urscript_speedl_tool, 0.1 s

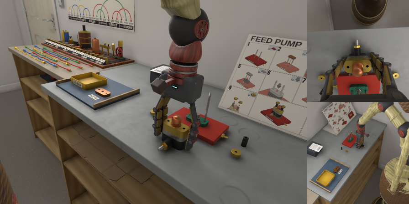R 75 309 420, 0 100 0, -75 0 67, 84. Camera 1194, 3 45 89, 100 -6 0

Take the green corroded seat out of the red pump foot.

speedl(in_tool([-0.003, -0.002, -0.123, 0.00, 0.00, 0.00]), a=5)
rq_move(92)
